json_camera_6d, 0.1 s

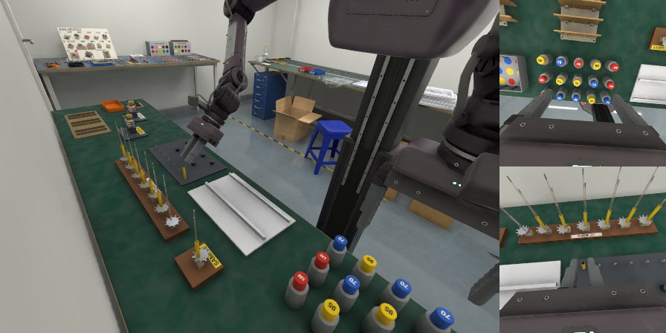R -189 -29 676, -57 82 0, -65 -45 61, 18. L 194 98 264, -6 84 55, -65 -45 61, 110. Base. Camera 430, 6 -84 -54
{"right": {"position": [-0.189, -0.029, 0.676], "rotation": [-0.501, -0.351, -0.791, -0.648, -0.454, 0.612], "gripper": 0.018}, "left": {"position": [0.194, 0.098, 0.264], "rotation": [-0.754, 0.320, -0.573, -0.654, -0.447, 0.611], "gripper": 0.110}, "base": [0.000, 0.000, 0.000]}

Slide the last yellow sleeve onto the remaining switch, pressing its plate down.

{"right": {"position": [-0.190, -0.024, 0.677], "rotation": [-0.501, -0.351, -0.791, -0.648, -0.454, 0.612], "gripper": 0.018}, "left": {"position": [0.194, 0.098, 0.264], "rotation": [-0.754, 0.320, -0.573, -0.654, -0.447, 0.611], "gripper": 0.110}, "base": [0.000, 0.000, 0.000]}
